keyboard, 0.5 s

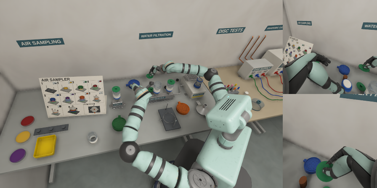R 119 804 921, -53 84 -12, -23 0 97, 3, tips 14 28 104, 13 48 105, 6 38 53. L 34 714 687, 37 67 64, 87 0 -50, 74, tips 13 4 105, 17 -82 105, 4 -82 105. Base. Camera 996, 5 75 66, 100 -6 0

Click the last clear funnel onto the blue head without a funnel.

R> d17 r24 s5 q15 x3 L> a46 f25 s46 q2
